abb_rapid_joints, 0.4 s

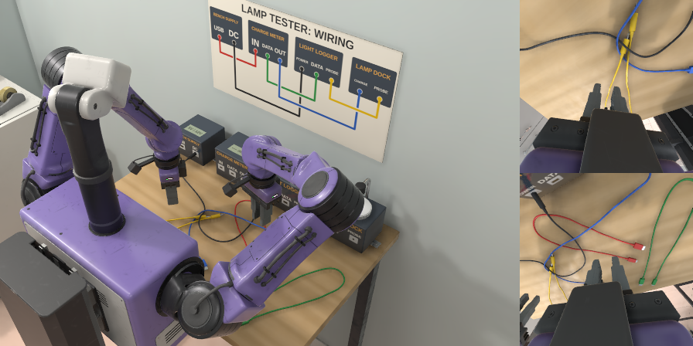R joints 134 25 53 112 -34 -76 98, 430 -73 128, 0 1 -100, -19 -98 -1, 21. L joints 166 -8 7 133 20 -38 -30, 372 198 80, 0 1 -100, -64 -77 -1, 21. Torso joints 719. Base. Camera -326 -681 1104, 59 48 -65, 63 -78 0
T_ROB_R: MoveAbsJ [134.1,24.8,52.7,111.5,-34.0,-76.1,97.9], vmax, fine, tool0;
T_ROB_R: g_MoveTo 20.9;
T_ROB_L: MoveAbsJ [165.8,-8.1,7.2,132.9,20.3,-37.7,-29.7], vmax, fine, tool0;
T_ROB_L: g_MoveTo 21.2;
Set_torso [719.3];
Set_base [0.0,0.0,0.0];

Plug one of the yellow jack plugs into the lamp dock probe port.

T_ROB_R: MoveAbsJ [135.1,27.5,51.5,112.2,-33.9,-77.7,97.2], vmax, fine, tool0;
T_ROB_L: MoveAbsJ [164.9,-8.8,10.3,132.7,20.9,-36.3,-29.1], vmax, fine, tool0;
Set_base [0.2,0.0,0.0];
